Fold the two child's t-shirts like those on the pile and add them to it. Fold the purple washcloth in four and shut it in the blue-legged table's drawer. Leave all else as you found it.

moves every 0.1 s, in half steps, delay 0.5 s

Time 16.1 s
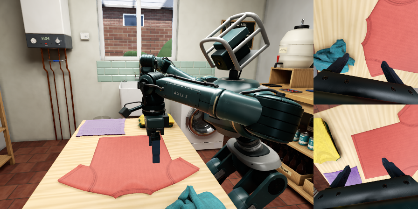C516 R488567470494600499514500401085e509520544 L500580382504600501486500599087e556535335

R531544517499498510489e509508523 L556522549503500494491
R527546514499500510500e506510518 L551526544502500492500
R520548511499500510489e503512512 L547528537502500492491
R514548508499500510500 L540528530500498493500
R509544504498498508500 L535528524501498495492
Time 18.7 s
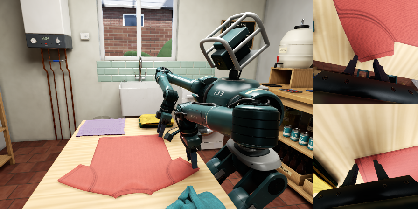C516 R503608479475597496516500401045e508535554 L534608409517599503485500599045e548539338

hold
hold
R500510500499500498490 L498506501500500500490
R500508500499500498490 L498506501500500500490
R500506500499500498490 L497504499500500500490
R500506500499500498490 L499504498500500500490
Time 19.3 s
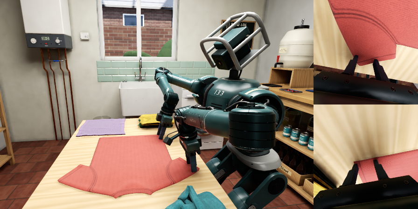C516 R503610479474596496516501401045e507536552 L534611409517599503485500599045e547541338

hold
R500506500499500498497
R500506500500500500490
L502504499499500498490
R500506500499500498503 L502504499499500498490
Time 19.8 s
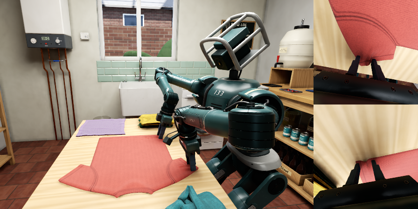C516 R503610479474596496516500401030e507536552 L533611410517599503485500599030e547541338

hold
L500504500500500500503
hold
hold
hold
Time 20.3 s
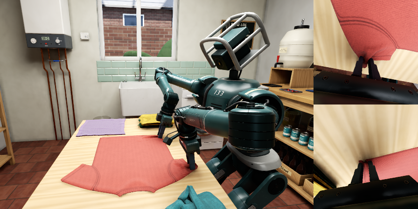C516 R503610479474596496516501401017e507536552 L533611410517599503485500599016e547541338

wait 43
R501506502500502500490 L499504498501500497491
R501506502500502500490
R501506502500500500494 L502504499500500500496
R500506500500500500503 L502504499500500500503
hold
R499506503501500497500
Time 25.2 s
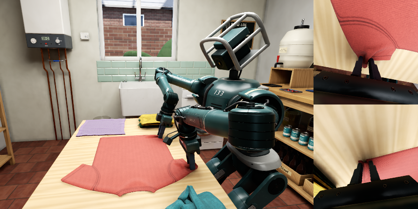C516 R503610478474597496516500401020e507536552 L533611410517599503485500599019e547541338

R499506503501500497494 L500504500499500498494
R500506500500500500494
R500506500500500500500
R500506500500500500504 L502504499500500500503
R501506502501500497495 L502504499500500500495
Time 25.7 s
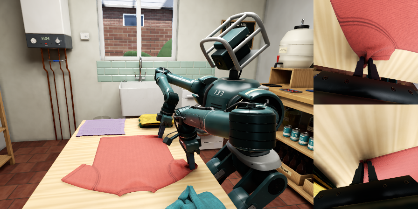C516 R503610478474596496515500401013e507536552 L533611410517598503485499599013e547541338

hold
hold
R498506501500500500500
hold
hold
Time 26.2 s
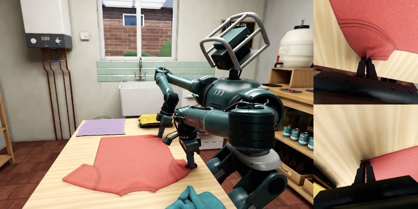C516 R503610478474596496516500401007e507536552 L533611410517598503485499599004e547541338

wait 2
R500502500501500497500 L500498500
R499500498501500495500 L500492500500500496500
R498496497502500492500 L498484501
R500492496501500490500 L497480502500500496500
R499490494501500490500 L494478501
R497490495501502490500 L491476501500500496500
R495488496502500487500 L488472500501500495500
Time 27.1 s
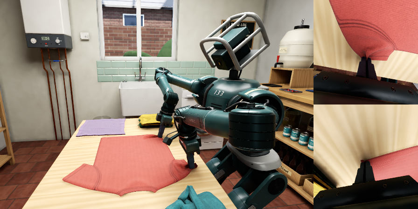C516 R503610478475597496516500401003e507536552 L533611410517598503485499599004e547541338

R494488494502500487500 L485470502501500495500
R492486491502500487500 L479470500500500493500
R491486492503500485500 L477470500500500493500
R489486493503500485500 L472470500500500493500
R487488494503500485500 L467470498500500493500e489484513
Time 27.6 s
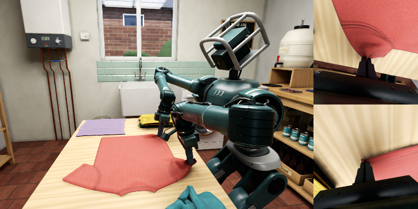C516 R503608477485599498515500401003e507535551 L532605410522598503484500599004e546539339

R485488495502500483500 L461472497500500493500
R482486497502500483500 L456472496500500493500
R480488498503500482500 L452474493500500493500
R479490496503500482500 L449478492502500492500
R477492497503500482500e491500480 L447482492502500492500
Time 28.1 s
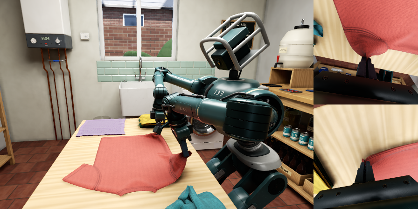C516 R501604475498600500515500401003e505535549 L526597410528596504484500599004e544536342

R477492497503500482500 L442484492500500493500
R476494498503502482500 L439488491500500493500
R475496496502502480500 L439494491500500493500
R475498496502500480500 L442500492500500493500
R477500497503500482500 L442502492500500493500e469504534
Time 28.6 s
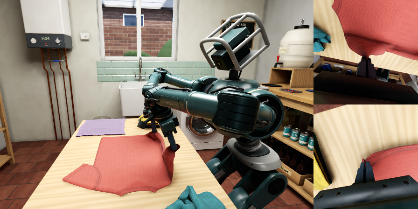C516 R496601474515599502516500401003e503536545 L513590408535593506484500599004e539534346

R477502497503500482500 L444508491500500493500e470504536
R478504499503500482500 L447512492500500493500
R480506498503500482500 L451516491500500493500
R482508497504500484500 L455518494501502495500
R485508497503500485500 L460522495501502495500
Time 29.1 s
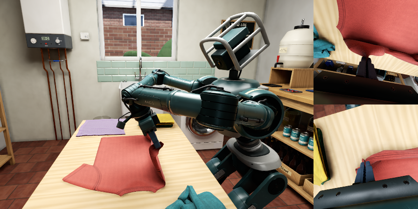C516 R489599473533594505515500401003e500539538 L497588406542590507484500599004e530535355

R486510499503500485500 L465524495500500493500
R488510500503500485500 L470526496500500493500
R490512499503500485500 L475526496501500495500
R493512500503500485500 L479526496500500496500
R495512499502500487500 L482526497500500496500
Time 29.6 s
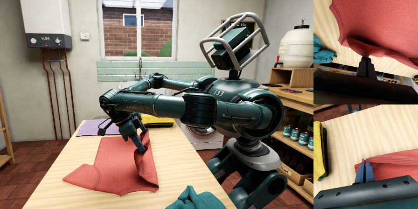C516 R484601472548587508515500401003e497544530 L484591404548587508485500599004e522540364

R496510500503500489500 L487526498500500496500
R496510500503500489500 L490524499500500496500
R497510499501500490500 L495522499500500496500
R499510498501500490500 L496520500500500496500
R500508500502500492500 L497518499501500497500
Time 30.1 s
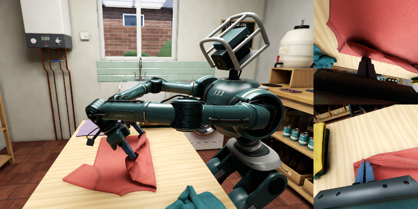C516 R481603472561579509515500401003e496550523 L477598403554584508485500599004e517546373

R500508500500500493500 L497516499501500497500
L499510498
hold
hold
hold
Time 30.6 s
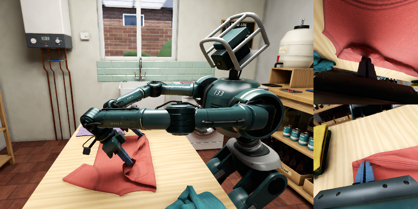C516 R480606471568573511515500401003e495554518 L475604403557582509485500599004e515551377

R500500500503506501500 L503496501
R501500502504512500500 L505494501501500497500
R502500503507516500500 L507492500
R504500502509518499500 L508490502501500497500
R503498501510522501500 L510486501500500496500
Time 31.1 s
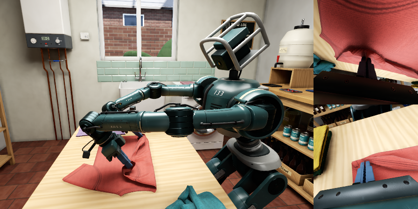C516 R480606471570571511515500401003e495555517 L475606402558581509485500599004e514552378

R504498502510524501500 L513486502500500496500e505488493
R504496502512528500500 L514486501501500495500e505484493
R505496501513530499500e504486523 L514484501
R504496502513530499500 L514484501501500495500
R504496502514532501500 L514480501501500495500e505484493
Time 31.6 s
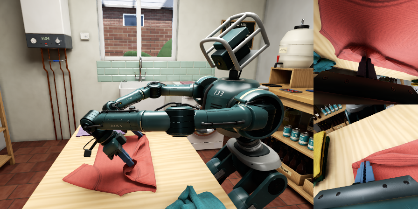C516 R481606472571571505501507400003e496554520 L477603403560580509485500599004e515551376

R506496503514532501500 L515482503501500495500e504476495
R506496503514532501500 L517484502500500496500e503480494
R504498502513530502500 L516484500500500496500e503484494
R504496502512530500500 L514482501501500495500e506484494
R506496503512528500500 L514484504501500495500e504480500
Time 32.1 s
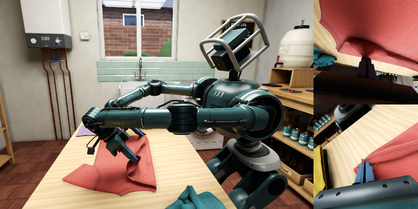C516 R482605472571571495474519405003e496551527 L480599403563577510485500599004e516547374

R504498502512526500500 L513486502500500496500
R503498501510524501500 L510488501500500496500
R503498501509520499500 L509488499
R502496503507516500500 L507490500501500497500e504486500
R503498501507514500500 L507492500
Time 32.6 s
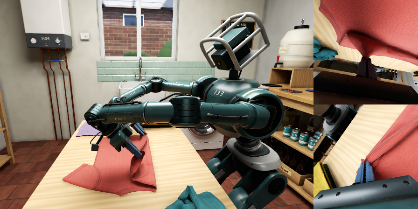C516 R483604473567573484449529419003e498548535 L485595403567574511485500599004e518542373

hold
hold
hold
hold
R503498501499498503500 L507494500499500503500
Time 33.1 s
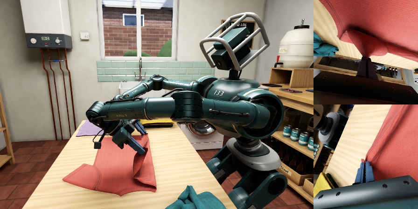C516 R484603473564574479436535431003e499546539 L487592404569572511485500599004e518539372

R504498502497494506500 L513486502499500505500
R505496501496490509500 L518480503500500507500
R507496500497490511500 L521480504500500507500
R509496499496488514500 L525480504499500510500
R509496499495486515500 L528478505498500513500
R512496500495486515500 L530480504498500513500
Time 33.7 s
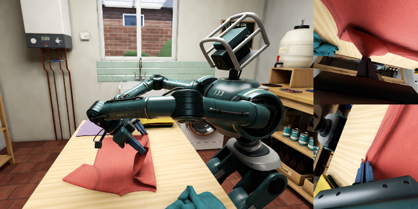C516 R484604473563575479435535432003e500546540 L488591404568572511485500599004e519538371

R512496500495486515500 L531482505498500513500
R514496501493484516500 L534484506498500513500e531472473
R514498501492482518500 L536488507498500513500e533472474
R517500502493480520500 L538494506498500513500e534480471
R517500502495478519500 L540500505498500513500e534484471
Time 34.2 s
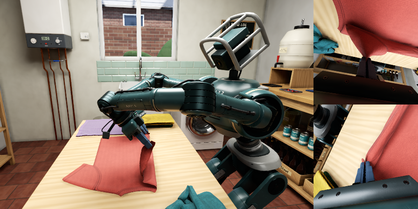C516 R487603474555581482440524424003e501543543 L494585405560579509485500599004e526530362

R519500501497476518500 L545506506498500513500
R522500501498474520500 L548512507500500512500
R524502502497474523500 L549520509499500510500
R524502502497474523500 L549526509499500510500
R524504502498472520500 L548530507499500510500
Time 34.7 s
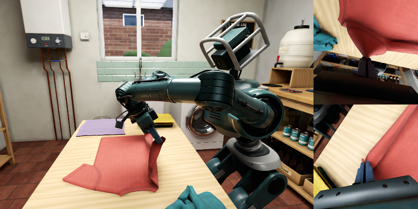C516 R491602474544589485451510414003e504539547 L504582407550586508485500599004e535524355

R522504501498472520500 L545530506499498510500
R519506501498474520500 L541532506499500510500e518498487
R520506502499476519500 L538532506499500510500
R517506502501480513500 L533528504500500507500
R514506501502482511500 L528528505500500504500
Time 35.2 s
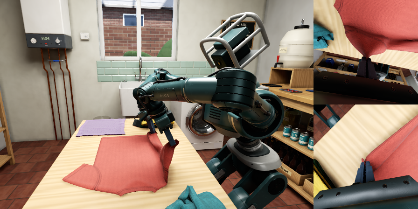C516 R497603475528595492471500404003e506536550 L517587409540591506485500599004e542524348

R512508500502484511500 L524530505499500503500
R512510500502486511500 L524530505499500503500
R512510500502486508500 L521528504500500504500
R510510501501488506500e500492496 L518528503
R509510499501488506500 L515526503499500503500
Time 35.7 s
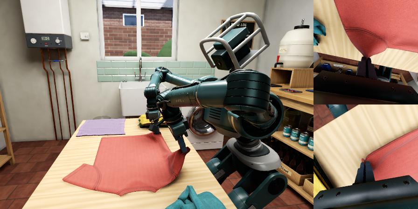C516 R502604475515599495492496400003e506535551 L526595410533594505485500599004e546524345

R507510500502488508500 L514524504499500503500
R507508500501490506500 L511522503499500503500
R504508500501492506500 L508522502499500503500
R503508501500492504500 L507520500
R503506501500494504510 L504514500501500502510
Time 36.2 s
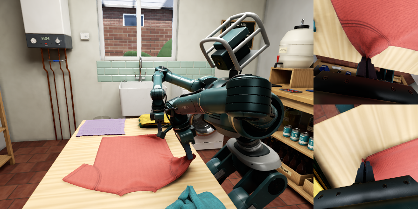C516 R505607475506600498506498400003e506533549 L533603412530595505485499599004e545527344

R501502506501496502508 L502506496501500502508
R500498512500498500513 L503500489500500500512
R499496514500500500500 L503498485
R498496513500500500520 L502496487500500500518
R498498508 L500498493
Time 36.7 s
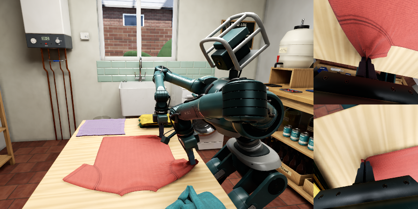C516 R506609475501600500514500401006e506533548 L535609412528596505485500599007e544529344

hold
hold
hold
hold
R500500500500506500500 L500498500500506500500e497492506
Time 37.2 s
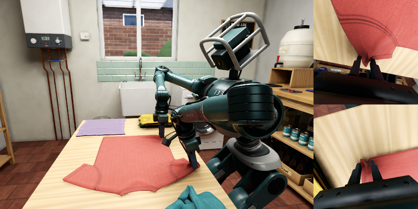C516 R506609478500600500516500401034e507533551 L536609409527596505485499599034e547530342

R500498500500512500500 L500498500500512500500
R500498500500516500500 L500498500500516500500
R498498501500520500500 L502498499499518498500
R498498501500522500500 L499498498499520498500
R499498503500524500500 L499496498500522500500
R499496503500526500500 L500496500500524500500
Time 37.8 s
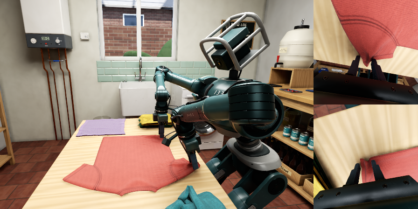C516 R506609479500600500513500401034e507533551 L536609409527596504488499599034e547529342

R499496503500528500500 L500496500500526500500
R498496501500530500500e503488498 L500496500500528500500
R498496501500532500500 L499496498500530500500
R497496502500534500500 L502496499499532498500
R498496504500534500500 L500496500499532498500e487492514
